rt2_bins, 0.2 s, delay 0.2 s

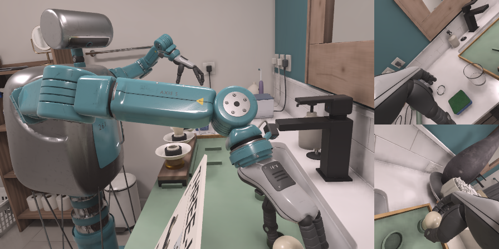R 655 -526 75, 0 0 -100, 54 -84 0, 40, tips 15 18 124, 24 74 125, 6 73 126. L 428 333 226, 0 0 -100, -100 0 0, 96, tips 15 12 123, 21 -106 124, 4 -106 125. Base. Camera 567 -836 368, -14 95 -28, 99 11 -9

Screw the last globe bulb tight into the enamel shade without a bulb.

0 128 128 131 128 128 128 195 128 132 127 128 126 128 128 126 128 128 128 128 128 128 128 0 128 128 128 128 128 128 128 128 128 128 128 128
